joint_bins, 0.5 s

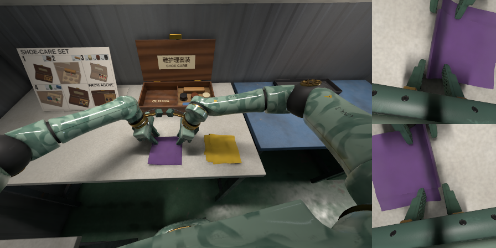R joints 81 30 -103 96 -120 59 -23, 473 -54 817, 8 35 -93, 97 -24 -1, 32. L joints 75 23 -90 79 107 -77 -29, 498 49 817, -8 -32 -95, -97 24 0, 32. Torso joints 319. Base. Head -12 52. Camera 146 -16 1348, 60 -13 -79, -21 -98 0

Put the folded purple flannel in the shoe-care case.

128 128 128 128 128 128 128 0 129 127 128 127 129 126 129 0 128 128 128 128 128 128
